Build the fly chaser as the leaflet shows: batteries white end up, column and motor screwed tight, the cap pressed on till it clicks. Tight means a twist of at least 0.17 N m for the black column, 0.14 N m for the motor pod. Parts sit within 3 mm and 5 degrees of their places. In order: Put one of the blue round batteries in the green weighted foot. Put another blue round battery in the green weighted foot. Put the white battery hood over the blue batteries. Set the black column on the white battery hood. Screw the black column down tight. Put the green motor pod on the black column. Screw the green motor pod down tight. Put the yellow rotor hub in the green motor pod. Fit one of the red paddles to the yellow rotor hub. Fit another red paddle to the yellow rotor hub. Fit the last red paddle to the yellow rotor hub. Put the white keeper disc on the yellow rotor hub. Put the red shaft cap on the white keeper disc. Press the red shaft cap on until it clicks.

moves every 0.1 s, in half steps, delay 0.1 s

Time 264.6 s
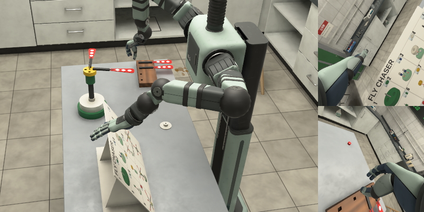C538 R474785722500600499444500583030t513518605i520561606m505560605r492533555e484669691 L473743513500600500600500494025t547413562i523380582m503371585r485378582e561679488

R554558565500542500500
R549552561500538500500
R542542550500530500500
R531530537500522500500
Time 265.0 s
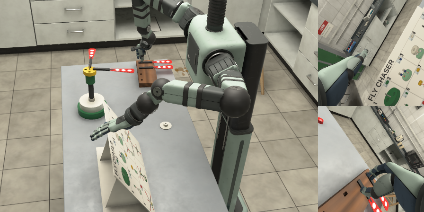C538 R485798735500600500471500596030t513518605i520561606m505560605r492533555e483683700 L473743513500600500600500494025t547413562i523380582m503371585r485378582e561679488

R520520522500516500500
R511510511
R506502505
hold
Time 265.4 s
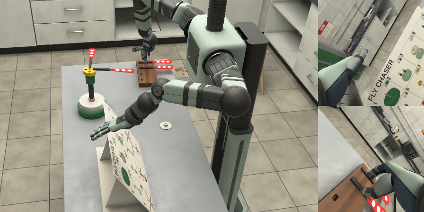C538 R489802741500600499483500599030t513518605i520561606m505560605r492533555e484688704 L473743513500600500600500494025t547413562i523380582m503371585r485378582e561679488

hold
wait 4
R498500498
hold
hold
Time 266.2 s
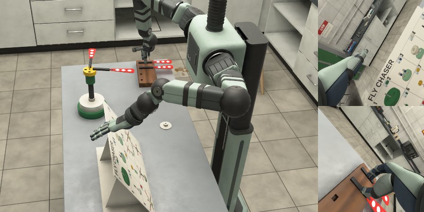C538 R489803741500600500483500599030t513518605i520561606m505560605r492533555e484688704 L473743513500600500600500494025t547413562i523380582m503371585r485378582e561679488

hold
R502504500
R502508500
R502516500
R500524500
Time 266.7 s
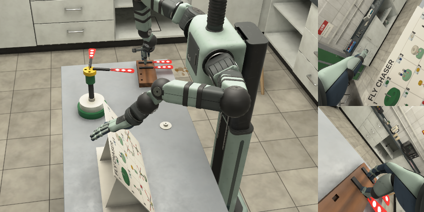C538 R489804741500600500483500599030t513518605i520561606m505560605r492533555e484689704 L473743513500600500600500494025t547413562i523380582m503371585r485378582e561679488

R502528502
R500528502
R500524500
R502520500
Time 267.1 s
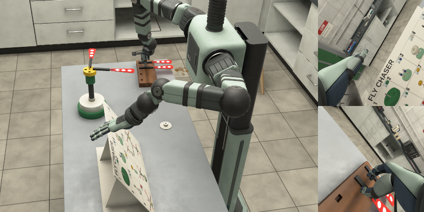C538 R489809741500600500483500599030t513518605i520561606m505560605r492533555e483695705 L473743513500600500600500494025t547413562i523380582m503371585r485378582e561679488

R502512500
R502508498
hold
hold
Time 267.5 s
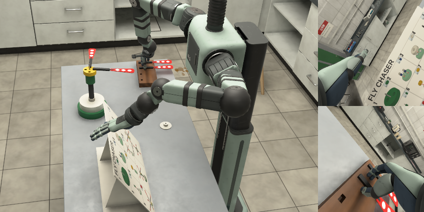C538 R488813741500600500483500599030t513518605i520561606m505560605r492533555e483698705 L473743513500600500600500494025t547413562i523380582m503371585r485378582e561679488

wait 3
Rt500504500i500496500m500497500
Rt500505500i500494500m500496500
Rt500505500m500496500
Rt500505500i500494499m500496500
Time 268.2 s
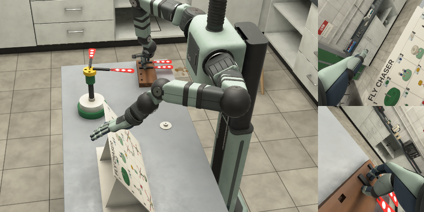C538 R489812741500600500483500599024t513522605i520558606m505557605r492533555e483698705 L473743513500600500600500494025t547413562i523380582m503371585r485378582e561679488

Rt500504500i500493499m500496500
Rt500504500i500494500m500496500
R502500502t500504500m500496500
Rt500505500i500496500m500496500
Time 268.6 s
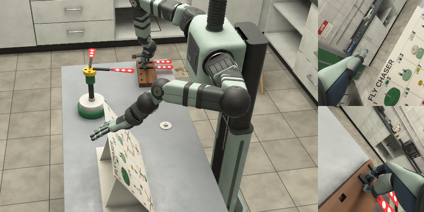C538 R489813741500600500483500599014t513526605i520551605m505553605r492533555e483698705 L473743513500600500600500494025t547413562i523380582m503371585r485378582e561679488

Rt500505500i500495500m500496500
Rt500502500i500497500m500495500
Rt500501499i500500499m500497500
Rt500507498i499497499m500499499
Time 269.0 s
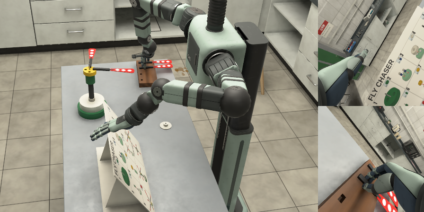C538 R489812741500600500483500599009t513527605i520549606m506549606r492533555e483698705 L473743513500600500600500494025t547413562i523380582m503371585r485378582e561679488

Rt501512496i499495498m499498498r500500498
Rt501515496i499493498m499496498
R502498500r500500497
R502496500t501513496m500495498
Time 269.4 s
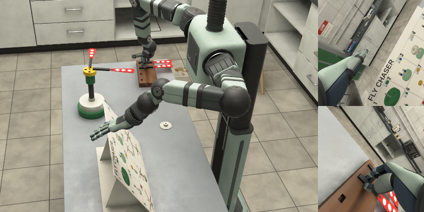C538 R489813741500600500483500599008t513529605i520549606m505549605r492533554e483698705 L473743513500600500600500494025t547413562i523380582m503371585r485378582e561679488

R502488500t501512496r500500498
R502478500r500500498
R502466500500498500500
R500458498r500500498
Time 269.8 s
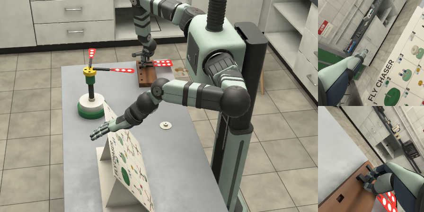C538 R489810741500600500483500598008t513529605i520549606m505550605r492533551e483696705 L473743513500600500600500494025t547413562i523380582m503371585r485378582e561679488

R495454489500492500500
R488450479500484500500r500500498
R479446464500472500500
R471442447500460500500
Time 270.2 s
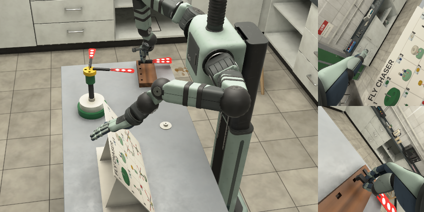C538 R487800738500600500474500597008t512529605i520549606m505550605r492533549e484686703 L473743513500600500600500494025t547413562i523380582m503371585r485378582e561679488

R462438434500448500500r500501499
R457436426500440502500
R453436421500436502500
R453436421500434500500
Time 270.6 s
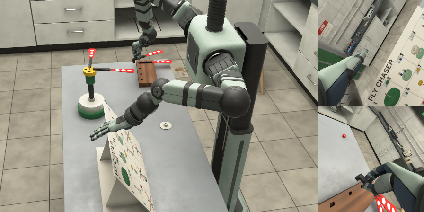C538 R478787724500600500440500580008t512529605i520549606m505550605r492534548e484673695 L473743513500600500600500494025t547413562i523380582m503371585r485378582e561679488

R453436421498434500500t502512496r500501499e541430488
R453436419498434500500e547432490
R453436419498434502500
R453436419500434502500
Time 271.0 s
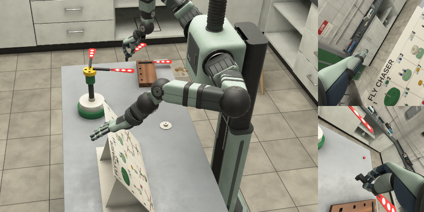C538 R468774707500600500410500544008t513529605i520549606m505550605r492535547e492659691 L473743513500600500600500494025t547413562i523380582m503371585r485378582e561679488

R453436419500434500500
R451434419500434500500
R451434421498436500500
R453436421498436500500
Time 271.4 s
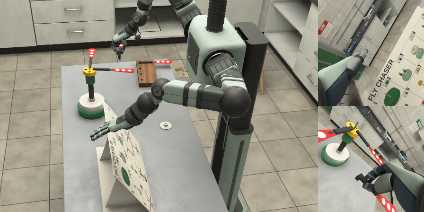C538 R458760690500600500400500498008t513529605i520549606m505550605r492535547e500648686 L473743513500600500600500494025t547413562i523380582m503371585r485378582e561679488

R453436421498436500500
R453438421500436502500
R451442419500436502500
R451452417498434500500
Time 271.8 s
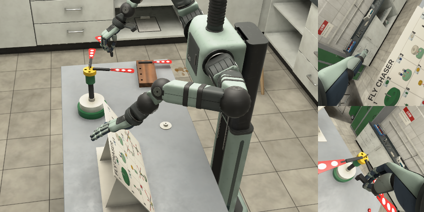C538 R448747673500600500411500454008t513529605i520549606m505550605r492535547e505642679 L473743513500600500600500494025t547413562i523380582m503371585r485378582e561679488

R451464417498436500500
R449476417498436500500
R448488415500436500500
R446500411500436500500
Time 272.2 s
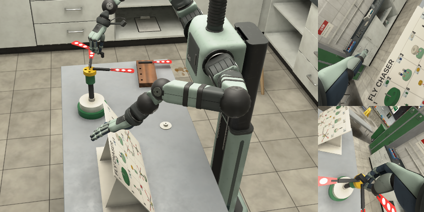C538 R437740655500600500442500418008t513529605i520549606m505550605r492535547e500644675 L473743512500600500600500494025t547413562i523380582m503371585r485378582e561679488

R446510409498436502500
R448518411498438502500
R453520421498444502500
R460516432500452500500
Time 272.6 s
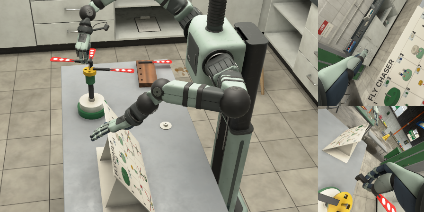C538 R426743636500600500485500401008t513529605i520549606m505550605r492535547e486657671 L473743512500600500600500494025t547413562i523380582m503371585r485378582e561679488

R470510451500466502500
R483506468500478502500
R493502485498488502500
hold
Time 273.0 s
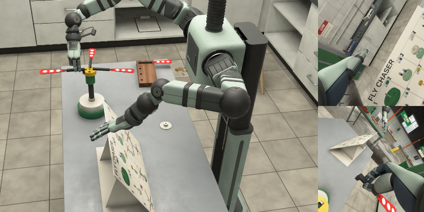C538 R420745626500600500508500400008t513529605i520549606m505550605r492535547e477671667 L473743512500600500600500494025t547413562i523380582m503371585r485378582e561680488

hold
R502500502
hold
B500496500
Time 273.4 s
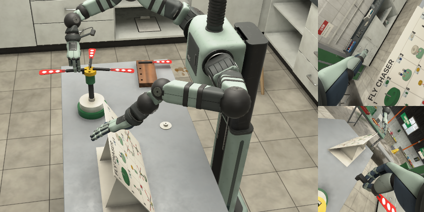C538 R420745625500600500508500400008t513529605i520549606m505550605r492535547e476673667 L473743513500600500600500494025t547413562i523380582m503371585r485378582e561680488

B500484500
B500468500
B500456500
B500452499
